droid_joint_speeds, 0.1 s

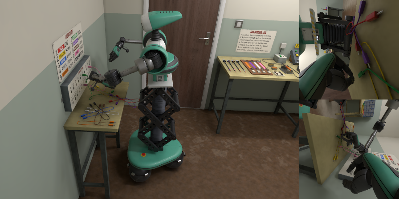R joints -24 68 26 112 121 -62 -128, 428 -317 981, 71 25 -65, -34 94 -1, 10, tips 15 29 124, 15 65 126, 6 44 74, -10 40 66, -22 39 60. L joints 73 19 -95 70 129 -85 -166, 366 -44 844, -16 -67 -72, 97 -24 0, 0, tips 16 -39 123, 17 -52 124, 6 -44 73, -10 -40 65, -21 -39 59. Torso joints 291. Base. Camera 36 1625 1768, 1 -85 -52, -100 -3 4

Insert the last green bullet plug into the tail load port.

[-0.04, -0.03, 0.06, 0.04, -0.03, -0.01, 0.02, 0.90, 0.000, 0.000, 0.000, 0.000, 0.000, 0.000, 0.000, 0.000, 0.000, 0.000, 0.000, 0.000, 0.000, 0.000, 0.000, -0.03, -0.04, 0.00, -0.07, -0.02, -0.01, -0.04, 0.89, 0.000, 0.000, 0.000, 0.000, 0.000, 0.000, 0.000, 0.000, 0.000, 0.000, 0.000, 0.000, 0.000, 0.000, 0.000, 0.000, 0.000, 0.000, 0.00]
